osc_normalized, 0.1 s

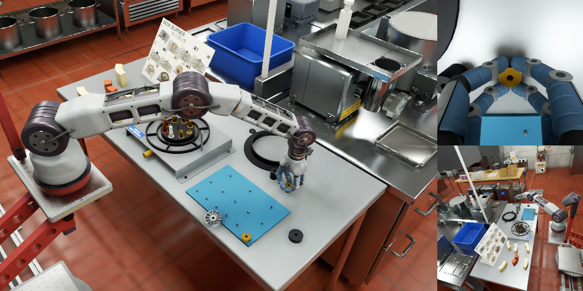R 882 -452 16, 0 2 -100, 0 -100 -2, 1, tips 18 -9 146, 18 9 146, -18 9 146, -18 -8 146. Base. Camera 31 -973 1012, 52 55 -65, 74 -67 3

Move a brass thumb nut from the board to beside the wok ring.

[0.000, 0.000, 0.000, 0.000, 0.000, 0.000, 0.78, 0.000, -0.032, 0.000, 0.000, 0.032, 0.001, 0.000, 0.037, 0.000, 0.000, -0.038, 0.000, 0.000, 0.000, 0.000]
